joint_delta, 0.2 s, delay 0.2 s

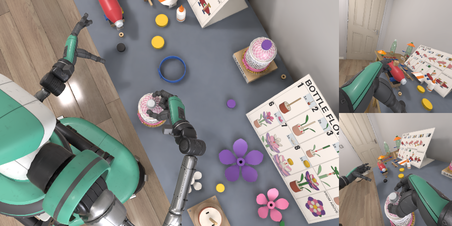R joints -18 57 25 128 107 -58 12, 383 -203 161, -21 75 -62, 96 29 2, 26, tips 15 18 124, 15 75 125, 7 44 73, -10 39 64, -22 40 57. L joints -15 0 -28 138 -52 -49 96, 461 88 135, 77 -40 -50, -57 -79 -24, 96, tips 14 28 116, 25 -134 107, 4 -113 124, -13 -113 120, -28 -114 95. Torso joints 204. Base. Camera 200 -396 1370, 15 11 -98, 57 -82 0

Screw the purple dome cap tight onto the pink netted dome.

R509507527495518477511501t500500500i500500500m500500500r500501501l501500502 Lt500501499i500500500l500500500 B500500500
